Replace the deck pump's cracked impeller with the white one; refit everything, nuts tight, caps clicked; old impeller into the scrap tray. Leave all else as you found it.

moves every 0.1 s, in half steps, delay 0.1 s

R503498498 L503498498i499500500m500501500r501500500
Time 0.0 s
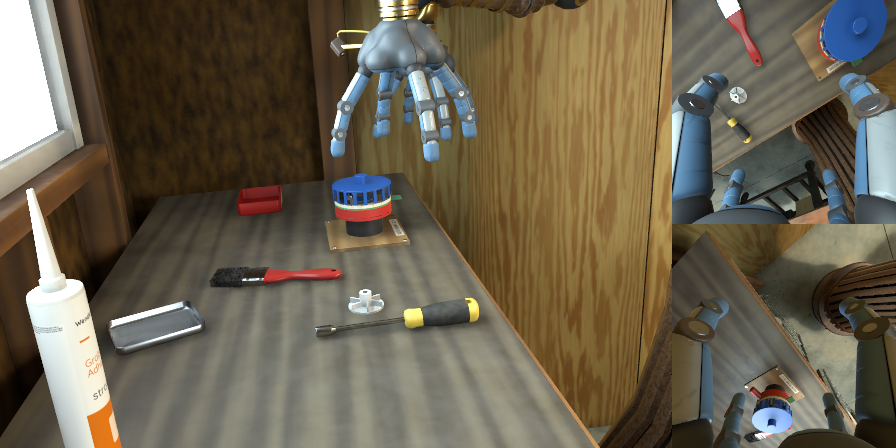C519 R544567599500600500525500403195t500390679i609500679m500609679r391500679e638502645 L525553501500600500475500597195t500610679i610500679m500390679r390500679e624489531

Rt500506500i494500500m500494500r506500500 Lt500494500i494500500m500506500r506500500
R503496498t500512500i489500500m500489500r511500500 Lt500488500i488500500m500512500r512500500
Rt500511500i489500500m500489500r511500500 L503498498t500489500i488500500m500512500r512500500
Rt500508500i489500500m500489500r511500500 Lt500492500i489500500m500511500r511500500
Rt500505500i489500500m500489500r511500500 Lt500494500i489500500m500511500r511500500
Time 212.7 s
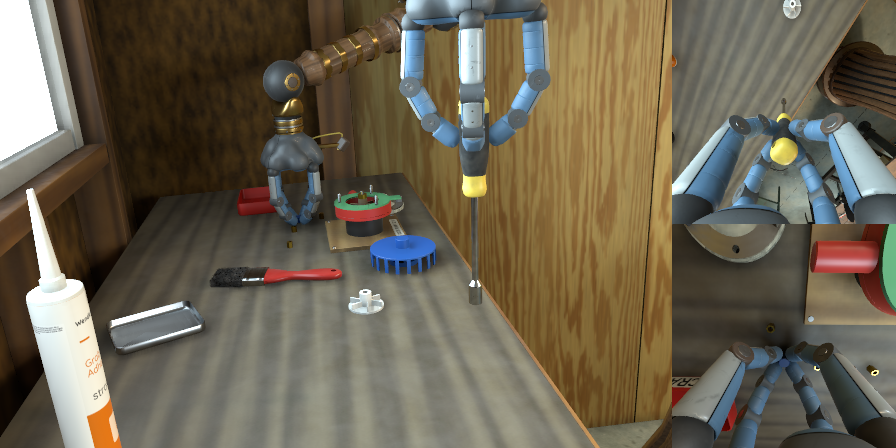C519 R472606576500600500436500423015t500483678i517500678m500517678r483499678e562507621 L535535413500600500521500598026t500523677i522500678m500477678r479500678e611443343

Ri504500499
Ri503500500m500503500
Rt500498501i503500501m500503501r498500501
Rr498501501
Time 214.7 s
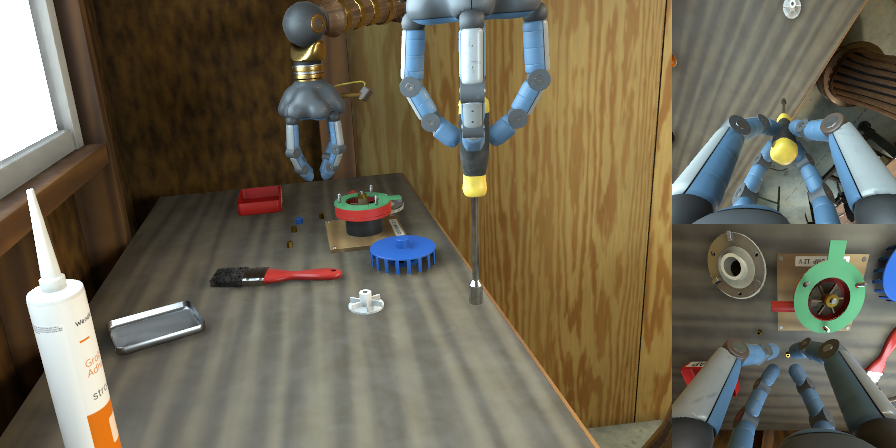C519 R489577563499600500436499423028t500477679i524500679m500524679r476500679e568496633 L535534413500600500521500598026t500523677i522500678m501477678r479500678e611443343

R580490444e506512501
R569516449e504524492
R553538461e505530489
R530546480e503530488
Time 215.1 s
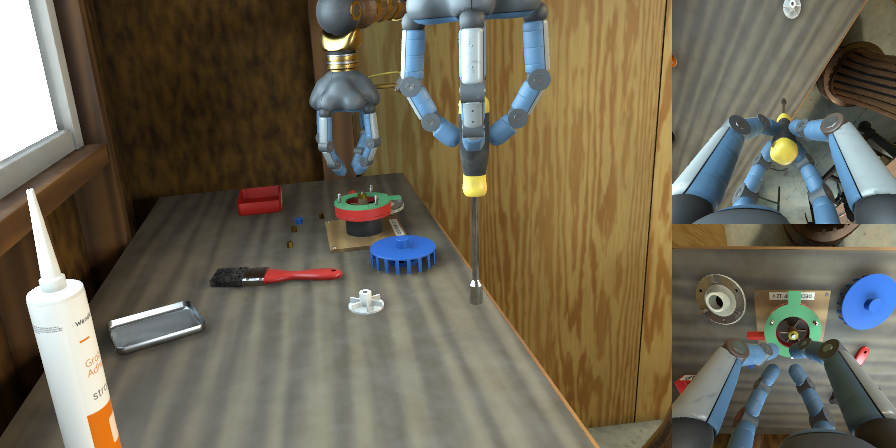C519 R504578552499600500436499424028t500477679i524500679m500524679r476500679e570500634 L535534412500600500521500598026t500523677i522500678m501477678r479500678e611443343

R511542495e502524489
R504540499e500520490
R503534500e500516490
R503520500
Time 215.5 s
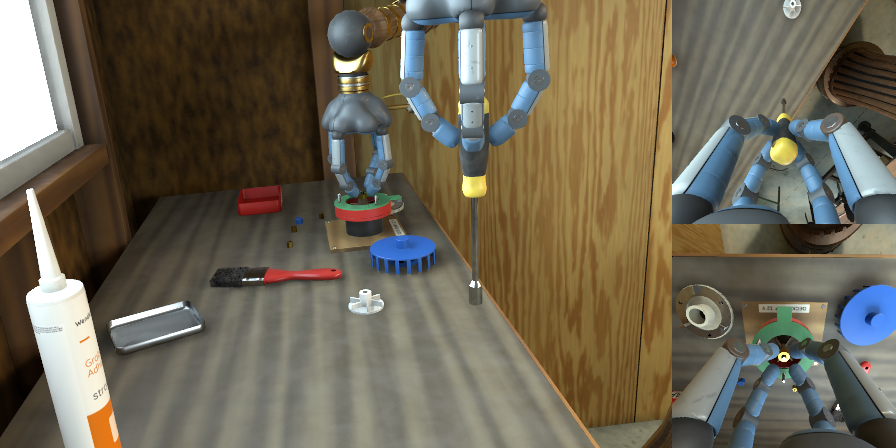C519 R506587551500600500436500424028t500477679i524500679m500524679r476500679e571505632 L535535413500600500521500598026t500523677i522500678m501477678r479500678e611443343

hold
hold
Rt500503500i497500500m500497500r503500500
Rt500505500i495500500m500494500r505500500
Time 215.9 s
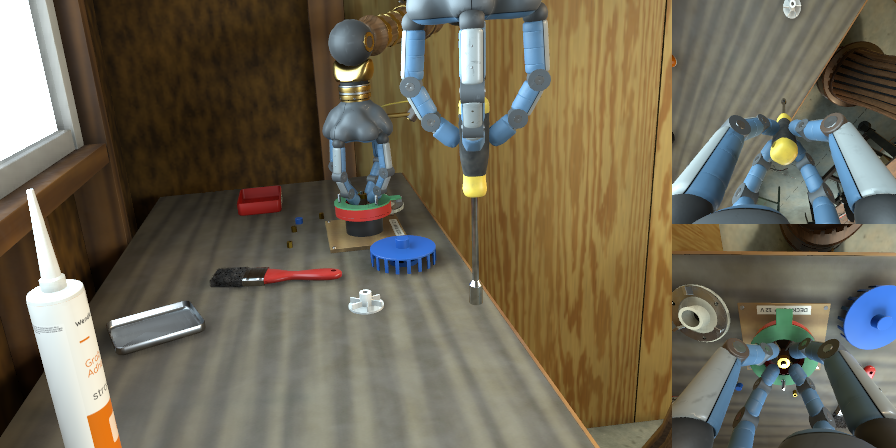C519 R506589551500600500436500423027t500477679i523500679m500524679r477500679e571505632 L535535413500600500521500598026t500523677i522500678m501477678r479500678e611443343

Rt500505500i495500500r506500500
Rt500505500i495500500m500494500r506500500
Rt500505500i494500500m500494500r506500500
Rt500502499i497500498m500496498r503500498
